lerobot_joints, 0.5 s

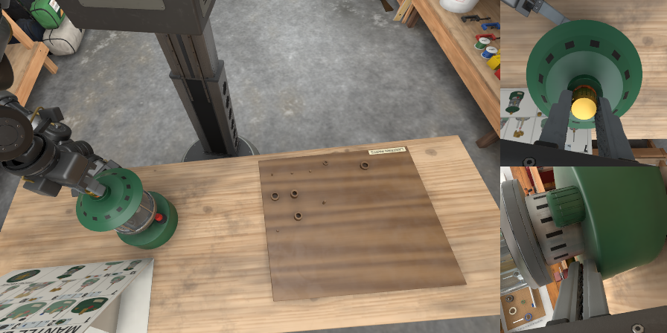R joints 44 34 -98 94 11 3 -42, 476 -13 85, 35 89 -30, -11 -28 -96, 3. L joints 121 -6 -137 91 -39 30 -171, 536 34 296, 0 0 -100, -1 100 0, 25. Torso joints 930. Base. Camera 651 413 735, -43 -13 -89, -17 98 -6
{"right_j1.pos": 44.5, "right_j2.pos": 34.3, "right_j3.pos": -98.3, "right_j4.pos": 94.2, "right_j5.pos": 10.8, "right_j6.pos": 2.8, "right_j7.pos": -42.1, "right_grip.pos": 2, "left_j1.pos": 121.5, "left_j2.pos": -6.1, "left_j3.pos": -136.9, "left_j4.pos": 91.3, "left_j5.pos": -39.1, "left_j6.pos": 30.2, "left_j7.pos": -171.4, "left_grip.pos": 23, "t1.pos": 930.3, "forward.pos": 0.0, "left.pos": 0.0, "turn_left.pos": 0.0}

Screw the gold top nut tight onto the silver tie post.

{"right_j1.pos": 44.5, "right_j2.pos": 34.0, "right_j3.pos": -98.4, "right_j4.pos": 93.8, "right_j5.pos": 10.5, "right_j6.pos": 2.5, "right_j7.pos": -41.9, "right_grip.pos": 6, "left_j1.pos": 121.3, "left_j2.pos": -6.2, "left_j3.pos": -137.0, "left_j4.pos": 90.8, "left_j5.pos": -39.2, "left_j6.pos": 31.0, "left_j7.pos": -171.6, "left_grip.pos": 33, "t1.pos": 930.1, "forward.pos": 0.0, "left.pos": 0.0, "turn_left.pos": 0.0}
